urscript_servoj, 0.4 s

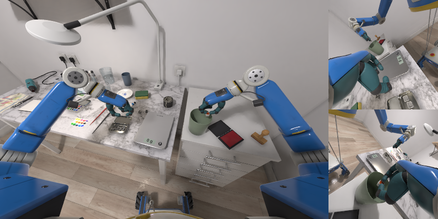R joints 33 54 -10 109 100 -91 -44, 484 -201 139, 2 8 -100, 2 100 8, 4, tips 18 33 107, 18 59 109, 7 45 63. L joints 33 55 -13 111 102 -90 -42, 471 186 137, 0 -9 -100, 0 100 -9, 13, tips 17 -27 107, 17 -67 108, 6 -44 74. Torso joints 475. Base. Head 0 45. Camera 134 0 518, 71 0 -71, 0 -100 0
servoj([0.5765, 0.9479, -0.1803, 1.9011, 1.7468, -1.5932, -0.7680]) # right
rq_move(244) # right
set_thumb([0.018, 0.033, 0.107]) # right
set_index([0.018, 0.059, 0.109]) # right
set_middle([0.007, 0.045, 0.063]) # right
servoj([0.5828, 0.9629, -0.2237, 1.9392, 1.7738, -1.5631, -0.7411]) # left
rq_move(220) # left
set_thumb([0.017, -0.027, 0.107]) # left
set_index([0.017, -0.067, 0.108]) # left
set_middle([0.006, -0.044, 0.074]) # left
set_torso([0.475])
set_base([0.000, 0.000, 0.0000])
set_head([0.0000, 0.7844])

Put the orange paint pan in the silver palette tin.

servoj([0.5692, 0.9395, -0.1899, 1.9521, 1.7588, -1.5937, -0.7247]) # right
rq_move(255) # right
set_thumb([0.018, 0.039, 0.104]) # right
set_index([0.019, 0.052, 0.105]) # right
rq_move(219) # left
set_index([0.017, -0.066, 0.108]) # left
set_head([0.0017, 0.7843])
